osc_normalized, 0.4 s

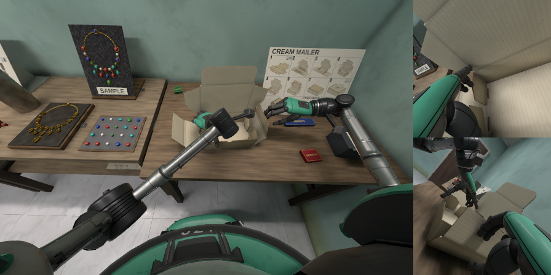R 478 -328 102, 22 53 -82, 19 80 57, 44, tips 15 17 124, 23 76 125, 6 76 125, -10 40 66, -22 39 60. L 464 -64 70, 7 1 -100, -95 -31 -7, 96, tips 19 21 119, 27 -145 96, 5 -119 118, -12 -114 117, -28 -112 97. Base. Head -7 49. Camera 119 -9 525, 57 -8 -82, -12 -99 1

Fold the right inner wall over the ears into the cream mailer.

[0.000, 0.026, -0.007, 0.028, -0.006, 0.028, 0.07, 0.000, 0.000, 0.000, 0.000, 0.000, 0.000, 0.000, 0.000, 0.000, 0.000, 0.000, 0.000, 0.000, 0.000, 0.000, 0.000, 0.000, 0.000, 0.000, 0.000, 0.000, -1.00, 0.000, 0.000, 0.000, 0.000, 0.000, 0.000, 0.000, 0.000, 0.000, 0.000, 0.000, 0.000, 0.000, 0.000, 0.000, 0.000, 0.000, 0.000, 0.000, 0.000]
